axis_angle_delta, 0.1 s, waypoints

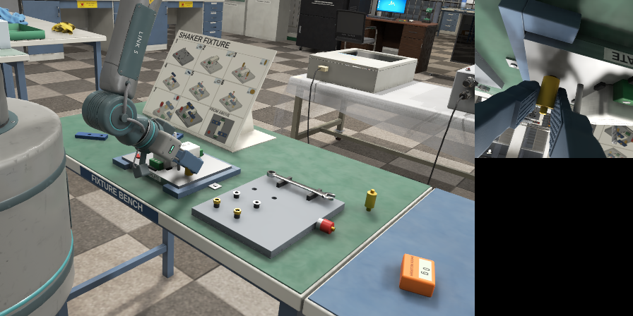R 496 66 46, 79 3 -61, -4 100 1, 19. Base. Camera -78 -648 450, 66 64 -39, 72 -69 7

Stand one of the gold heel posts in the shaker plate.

position: -0.1 0.0 -0.1; rotation: -0.03 -1.00 0.01 1.8; gripper: 1.1
base: 0.0 -0.1 0.0
